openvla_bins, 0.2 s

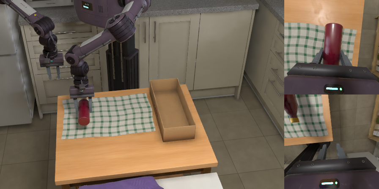R -439 -92 1952, 0 79 61, -99 8 -10, 32. L -277 76 1855, 4 94 34, -99 8 -10, 53. Base. Camera 1265, 0 -79 -61

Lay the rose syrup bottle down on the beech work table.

128 128 128 128 128 128 74 137 133 148 128 128 128 101 128 128 128
